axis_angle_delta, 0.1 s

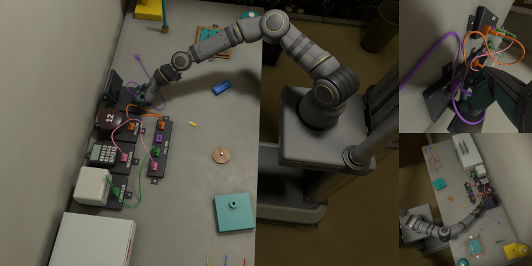R 699 13 42, 86 -10 -50, 3 99 -14, 1, tips 13 29 91, 16 47 92, 5 38 53. Base. Camera 437 622 1047, 2 -44 -90, -99 -12 4

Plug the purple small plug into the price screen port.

position: -0.1 0.1 -0.1; rotation: 0.02 -0.98 0.20 2.6; gripper: 0.0; thumb: 0.2 1.1 -0.5; index: 0.2 -1.0 -0.6; middle: 0.0 0.0 0.0
base: 0.0 0.0 0.0
